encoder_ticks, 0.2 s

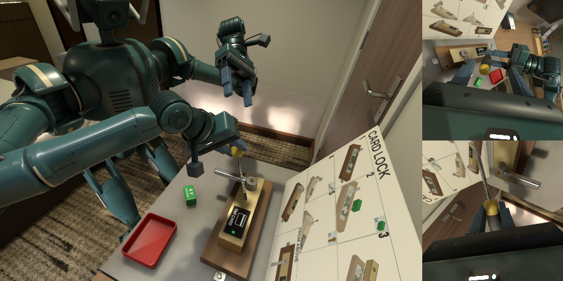R joints 93 40 -82 107 -86 52 126, 490 -8 205, 29 67 -68, -74 -30 -61, 27. L joints 67 33 -30 125 -108 90 66, 443 68 301, 52 -62 -58, -31 -77 55, 70. Torso joints 265. Base. Camera 673 -367 524, -47 65 -59, 81 59 1
3110,2505,1118,3271,1071,2643,3477,27,2811,2427,1705,3467,824,3072,2795,70,265,0,0,2048

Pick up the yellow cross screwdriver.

3083,2554,1154,3263,1118,2604,3491,0,2808,2382,1650,3446,757,3046,2807,70,265,0,0,2048
